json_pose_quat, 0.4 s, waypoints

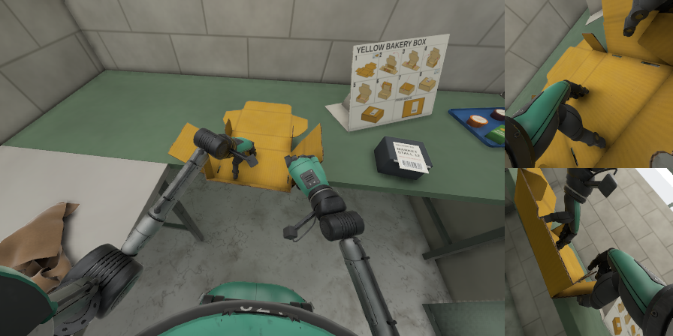R 465 -94 70, 73 -2 -68, 58 54 60, 37, tips 14 10 124, 15 80 125, 6 44 75, -10 40 66, -22 39 60. L 520 63 14, 5 -2 -100, -89 45 -5, 96, tips 15 12 121, 21 -104 125, 4 -106 126, -13 -107 121, -28 -104 102. Base. Head 4 46. Camera 122 5 505, 61 5 -79, 7 -100 -1
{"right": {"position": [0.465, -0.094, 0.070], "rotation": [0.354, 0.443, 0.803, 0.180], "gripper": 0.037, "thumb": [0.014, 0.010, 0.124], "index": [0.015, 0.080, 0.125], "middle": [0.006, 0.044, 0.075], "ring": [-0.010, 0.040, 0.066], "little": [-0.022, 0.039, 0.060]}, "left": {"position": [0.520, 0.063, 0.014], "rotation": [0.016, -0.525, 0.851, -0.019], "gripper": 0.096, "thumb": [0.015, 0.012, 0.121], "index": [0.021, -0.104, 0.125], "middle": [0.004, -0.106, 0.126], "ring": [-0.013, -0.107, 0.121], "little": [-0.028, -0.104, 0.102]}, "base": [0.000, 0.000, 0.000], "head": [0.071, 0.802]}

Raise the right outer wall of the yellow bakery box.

{"right": {"position": [0.440, -0.099, 0.075], "rotation": [0.350, 0.433, 0.814, 0.162], "gripper": 0.028, "thumb": [0.016, 0.018, 0.125], "index": [0.015, 0.080, 0.126], "middle": [0.007, 0.044, 0.074], "ring": [-0.010, 0.040, 0.067], "little": [-0.020, 0.039, 0.059]}, "left": {"position": [0.518, 0.064, -0.005], "rotation": [0.004, -0.525, 0.851, -0.008], "thumb": [0.019, 0.009, 0.122], "index": [0.021, -0.106, 0.125], "middle": [0.005, -0.109, 0.126]}, "head": [0.069, 0.802]}
